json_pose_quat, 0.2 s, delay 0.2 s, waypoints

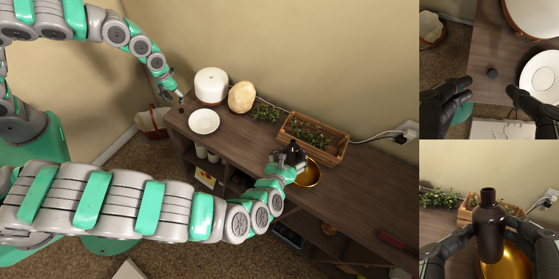R 877 -487 521, 90 33 -29, 42 -84 35, 39, tips 0 -28 145, 12 28 146, -12 28 146. L 657 15 460, 14 -6 -99, 52 -85 12, 49, tips 0 34 146, 12 -33 147, -12 -32 147. Camera 487 -600 1127, 25 45 -86, 85 -53 -2
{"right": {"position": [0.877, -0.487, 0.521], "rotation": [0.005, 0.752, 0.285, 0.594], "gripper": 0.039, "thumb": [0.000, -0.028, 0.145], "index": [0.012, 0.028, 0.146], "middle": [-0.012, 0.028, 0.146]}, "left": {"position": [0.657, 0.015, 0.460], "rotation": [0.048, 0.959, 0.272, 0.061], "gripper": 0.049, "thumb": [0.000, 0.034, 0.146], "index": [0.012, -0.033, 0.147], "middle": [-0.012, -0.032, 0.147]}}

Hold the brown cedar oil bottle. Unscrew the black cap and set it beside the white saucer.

{"right": {"position": [0.911, -0.553, 0.517], "rotation": [0.058, 0.753, 0.265, 0.599], "gripper": 0.025, "thumb": [0.000, -0.004, 0.136], "index": [0.012, 0.008, 0.141], "middle": [-0.012, 0.007, 0.140]}, "left": {"position": [0.633, 0.041, 0.506], "rotation": [0.120, 0.940, 0.271, 0.168], "gripper": 0.050, "middle": [-0.012, -0.033, 0.147]}}
